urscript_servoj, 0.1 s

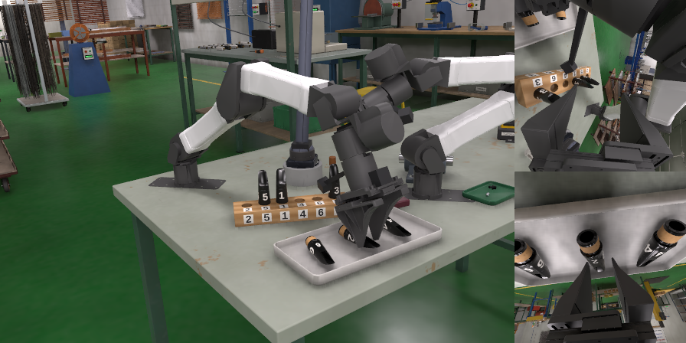R joints 60 59 41 54 93 7, 344 191 22, 26 36 -89, -79 61 1, 38. L joints 63 -68 155 29 94 -98, 218 116 176, 48 -76 -44, 8 -46 88, 75. Camera 1154 256 436, -90 -29 -33, -29 95 -7
servoj([1.0507, 1.0262, 0.7100, 0.9433, 1.6205, 0.1239]) # right
rq_move(126) # right
servoj([1.0944, -1.1820, 2.7037, 0.5075, 1.6455, -1.7093]) # left
rq_move(0) # left

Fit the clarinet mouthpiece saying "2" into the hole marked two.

servoj([1.0507, 1.0298, 0.7047, 0.9427, 1.6206, 0.1239]) # right
rq_move(177) # right
